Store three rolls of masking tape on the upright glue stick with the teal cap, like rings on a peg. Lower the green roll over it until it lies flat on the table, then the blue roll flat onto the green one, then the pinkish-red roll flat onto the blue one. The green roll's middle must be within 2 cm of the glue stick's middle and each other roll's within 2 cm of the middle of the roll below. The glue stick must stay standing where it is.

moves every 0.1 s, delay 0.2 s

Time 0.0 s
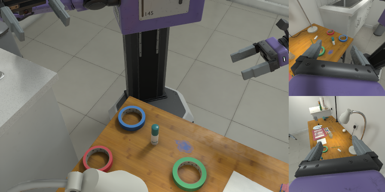C550 R446597376559533426425489435094e384640465 L567652405409538484494525597094e625597490

hold
R504504499
R509512497501500501500
R519524493502500501500
R528536488504500502492
R536546485505500502500
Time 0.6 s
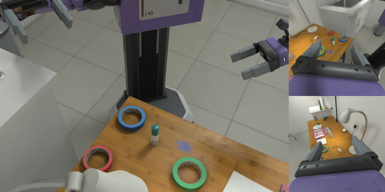C550 R449600375558534426425489435094e384641465 L567652405409538484494525597094e625597490

R539551484505500503490
R540553484505500503500
R541554485506500503493
R541554485506500503500
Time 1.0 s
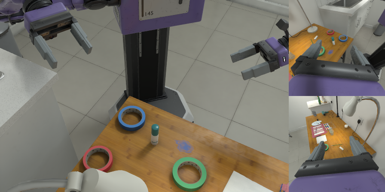C550 R462617369557540429425491435079e384639463 L567652405409538484494525597094e625597490

R542554484506500503494
R541554484506501503500
R541554484506501503493
R541553484507500504500
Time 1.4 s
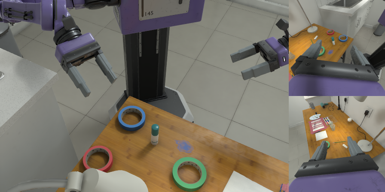C550 R477636364555548432425493434066e387634456 L567652405409538484494525597094e625597490

R540553484507500504493
R540554484507500504500
R540554484506501503494
R540554483506501503500e535493459
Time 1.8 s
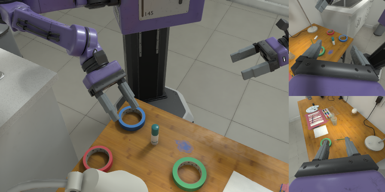C550 R489653359553555435425495434052e392628447 L567652405409538484494525597094e625597490

R540554483506500503493
R539555483506500504500
R538555484506500504500
R538555484506501503500
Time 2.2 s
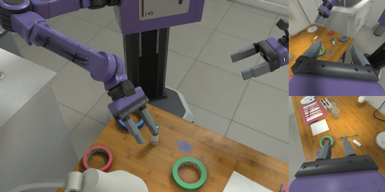C550 R505675353550563441425497434039e408625429 L567652405409538484494525597094e625597490

R537555484506501503500
R536555483505501503500
R533556483505500503500
R528551485504500502500
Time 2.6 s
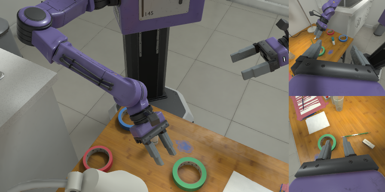C550 R518695347547569445425499434039e425629418 L567652405409538484494525597094e625597490

R521543487503500501500
R513529491502501501500
R506516494
R502506497
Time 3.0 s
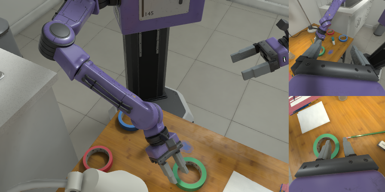C550 R527711343545573449425500434039e438636413 L567652405409538484494525597094e625597490

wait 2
R500500499
hold
R500500500
R500504500
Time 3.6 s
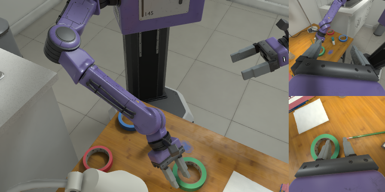C550 R527713342545573449425500434039e439638413 L567652405409538484494525597094e625597490

R501510501
R501515501
R501516501
R501513500
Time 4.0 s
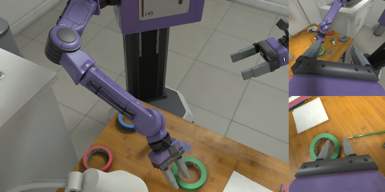C550 R528716342545573449425500434039e440639412 L567652405409538484494525597094e625597490

hold
R500502500
R499500500500500500461
hold
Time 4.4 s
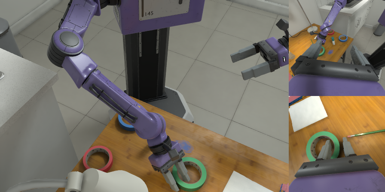C550 R528719342545573449425500434039e441641412 L567652405409538484494525597094e625597490

R500500500
hold
hold
hold
R500492500
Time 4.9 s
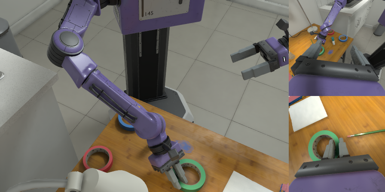C550 R528719342545573449425500434018e441641412 L567652405409538484494525597094e625597490

R500483500
R498468502500499500500
R496457506500498500500
R490450512500495500500
R483450519500492500500
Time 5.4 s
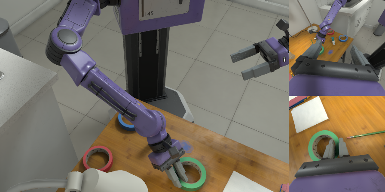C550 R527712342545573449425500434018e438636413 L567652405409538484494525597094e625597490

R475456528500490500500
R469464535500488500500
R464475541501488500500
R462483543501488500500
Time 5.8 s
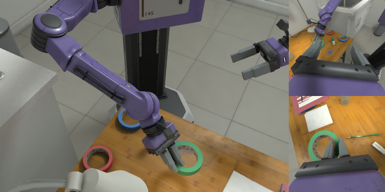C550 R521696349549573453431499427018e424627418 L568652405409538485494525597094e625597490

R464491542501489500500
R467496538500491500500
R475499530500493500500
R483500520
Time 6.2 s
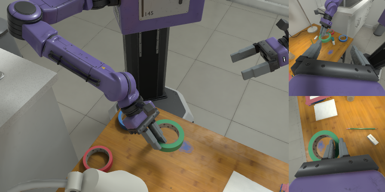C550 R508690364555573460442500419018e407627429 L567652405409538485494525597094e625597490

R491501512501497500500
R495501506
hold
hold
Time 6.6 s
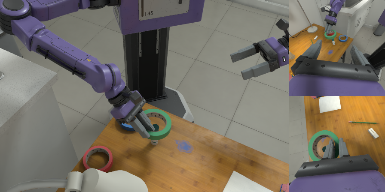C550 R502689371558573463446499416018e402628434 L567652405409538484494525597094e625597490

hold
R500507500
R500516501
R500530501
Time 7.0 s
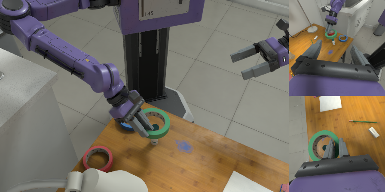C550 R502690371558573463447500415018e402628434 L567652405409538484494525597094e625597490

R500539501e505514493
R499547500
R499549500
R499544500
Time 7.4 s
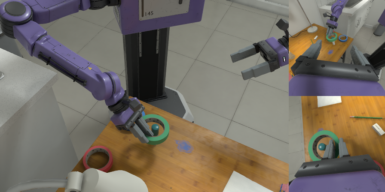C550 R502703371558573464447500415018e403632432 L567652405409538484494525597094e625597490

R500536502
R500526501
R500518501
R500510500
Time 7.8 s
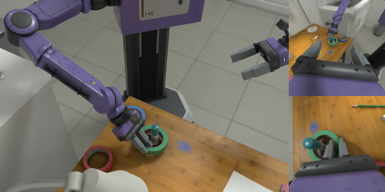C550 R502717371558573464447500415018e406637429 L567652405409538484494525597094e625597490

R500504501500500500510
R500500500500500500509
hold
R500500500
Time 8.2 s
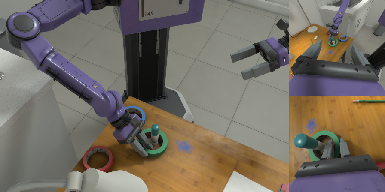C550 R502719371558573463447500415027e407638428 L567652405409538484494525597094e625597490

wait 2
R497492502
R492483505
R485468509
R480458513
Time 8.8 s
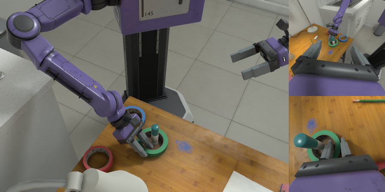C550 R502719371558573464447500415027e407638428 L567652405409538484494525597094e625597490

R476450517
R474450522501499501504
R473470532502497503500
R474495542504494505507
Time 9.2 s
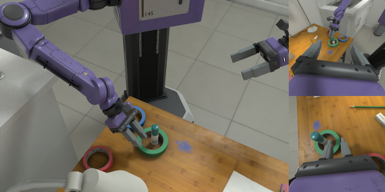C550 R494703376558573463446500416027e395634441 L567652405409538485494525597094e625597490

R479522545505493506500
R484535541504494506500
R489538531503496505500
R493531520
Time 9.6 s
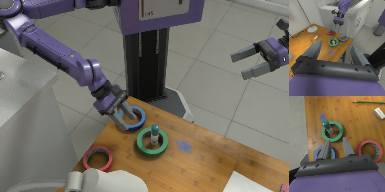C550 R486700388556577468451500413038e389638452 L567652405409538484494525597094e625597490

R497520510
R499511505
hold
hold
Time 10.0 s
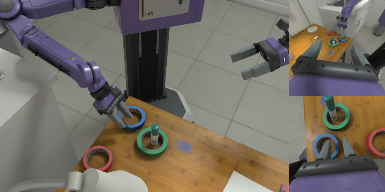C550 R483712396554580472454500411038e387640455 L567652405409538484494525597094e625597490

hold
R501507500
R501514500
R501519500
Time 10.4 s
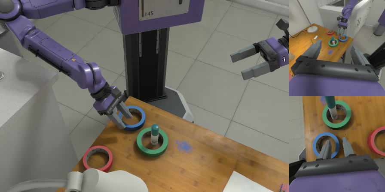C550 R483713397554580472454500411038e387640454 L567652405409538484494525597094e625597490

R501518500
R501512500
hold
hold
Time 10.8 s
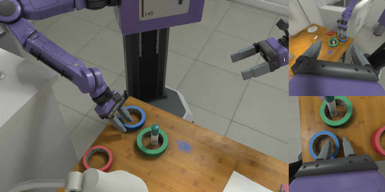C550 R483719397554580472454500411038e389639451 L567652405409538484494525597094e625597490

R500499500500500500462
hold
hold
R500500500
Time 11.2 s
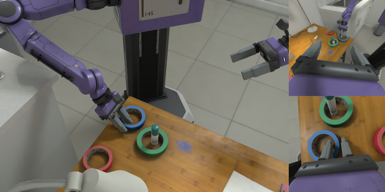C550 R483719397554580472454500411015e389639451 L567652405409538484494525597094e625597490

hold
hold
R500492500
R500482500
R501466498
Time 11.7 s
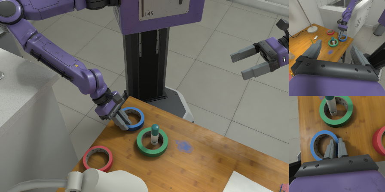C550 R483719397553580472454500411014e389639451 L567652405409538484494525597094e625597490

R503454496500502500500
R507446490500505500500
R512445483500509500500
R519452472500512500500
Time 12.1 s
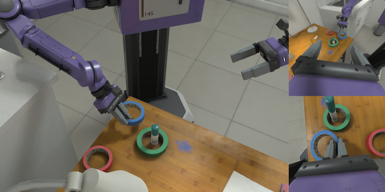C550 R484705395553580471452500412014e387639455 L567652405409538484494525597094e625597490

R525462463500513500500
R529477457500512500500e530473454
R530488457500511500500e533478456
R525497465500509499500
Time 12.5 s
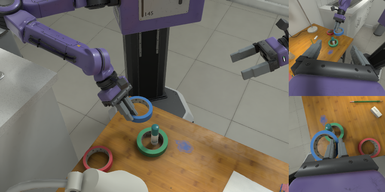C550 R491691386548580465441500419014e391634448 L567652405409538484494525597094e625597490

R518501475499506499500
R510502486
R504501493
hold
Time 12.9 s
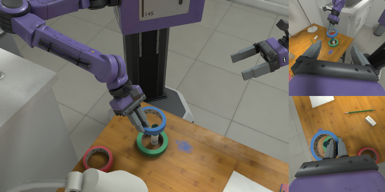C550 R499690373545580460433500426014e402627434 L567652405409538484494525597094e625597490

R500500499
hold
hold
R500509500
R500519500
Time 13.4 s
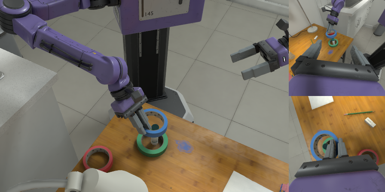C550 R500690373545580459433500426014e403627433 L567652405409538484494525597094e625597490

R500534500
R500543500500501500500
R500546501
R500541501
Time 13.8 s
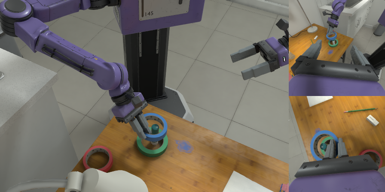C550 R500698373545580460433500426014e404628432 L567652405409538484494525597094e625597490

R500532501
R499522501
R499512500
R500505501500499500510
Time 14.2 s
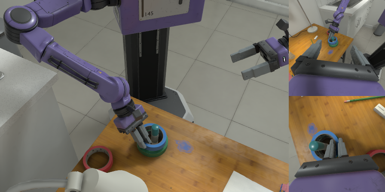C550 R500712373544580459432500426014e407633428 L567652405409538484494525597094e625597490

R500500500500500500509
R500500500
hold
hold
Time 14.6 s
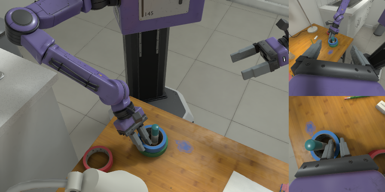C550 R500714373545580459433500426023e407634428 L567652405409538484494525597094e625597490

hold
R498491502
R495482503
R482472501500503500500
R468470498500507500500
R455476493499513500500
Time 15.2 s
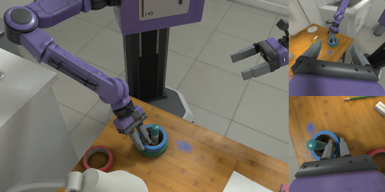C550 R499710373544580459432500426023e404632431 L567652405409538484494525597094e625597490

R448487488499518499504
R446496484498522499500
R447501483498523499510
R447504483498523500500
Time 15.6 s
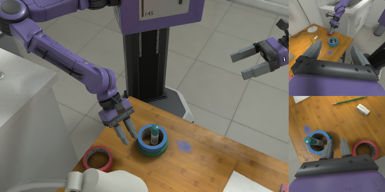C550 R483702370538579452421500438027e395634442 L567652405409538484494525597094e625597490

R447507483498523499500
R447512483498522499500
R449518484499520499500
R460521488499514500500
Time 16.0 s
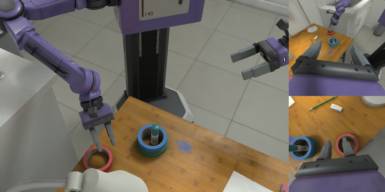C550 R465704364524577441407500463037e390637449 L567652405409538484494525597094e625597490

R472521492
R486515496
R494509498
hold
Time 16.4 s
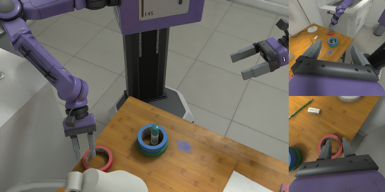C550 R451711360515577437403500478037e389639451 L567652405409538484494525597094e625597490

hold
hold
R500508500
R500515499
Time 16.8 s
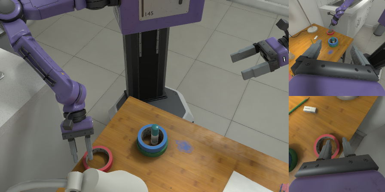C550 R450712360515576437403500478037e389639451 L567652405409538484494525597094e625597490

R500520499
R500517499
R500511500
R500505500
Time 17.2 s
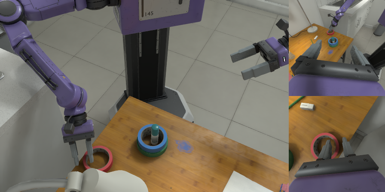C550 R450718359515576437403500477037e391639448 L567652405409538484494525597094e625597490

hold
R500500500500500500463
hold
hold
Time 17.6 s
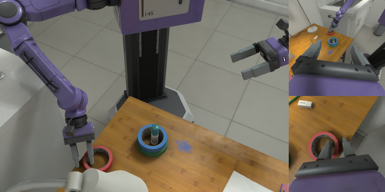C550 R450719359515576437403500477035e391639448 L567652405409538484494525597094e625597490

hold
hold
hold
R501490500
R501480500
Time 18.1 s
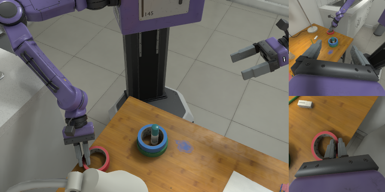C550 R450720359514576437403500477013e391639448 L567652405409538484494525597094e625597490

R505463501500499500500
R512452504500497500500
R525447507500492500500
R537451511500488500500
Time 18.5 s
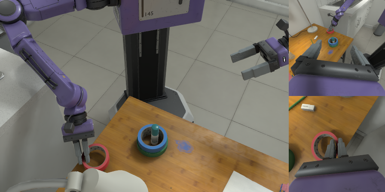C550 R451711359515576437403500477013e389638451 L567652405409538484494525597094e625597490

R549460513500485500500
R557469516500484500500
R563479518500484500500
R565486519500484500500e517487472
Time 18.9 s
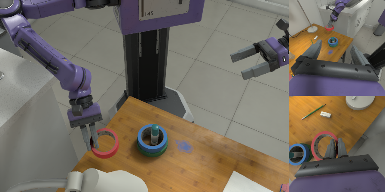C550 R464695363523576440407500463013e390635449 L567652405409538484494525597094e625597490

R563492518500485499500
R559496518501486499500
R547499514500489499500
R534500510500493500500
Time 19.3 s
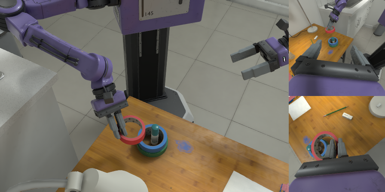C550 R484690369533577445414499448013e395631441 L567652405409538484494525597094e625597490

R520500506500496500500
R510499503
hold
hold
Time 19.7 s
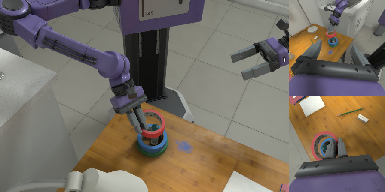C550 R498690373538577449420500440013e402628433 L567652405409538484494525597094e625597490

hold
R500507501
R500515501
R500526501
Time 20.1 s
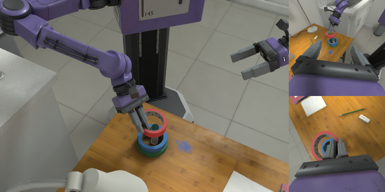C550 R499690374539577449420500439013e402628433 L567652405409538484494525597094e625597490

R499533500
R499534500500499499500
R500530500
R500522500
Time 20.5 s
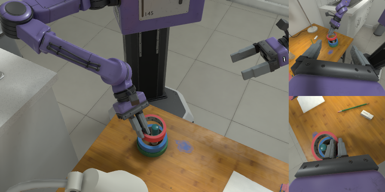C550 R499701374539577449421500439013e404631431 L567652405409538484494525597094e625597490

R500516501
R500509501
R500504500500501500510
R500501500500500500509
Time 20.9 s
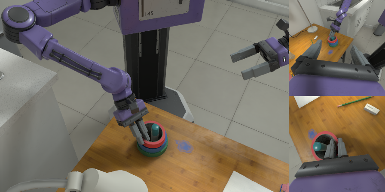C550 R499707374540576449421500439013e405633430 L567652405409538484494525597094e625597490

hold
hold
hold
R500499500
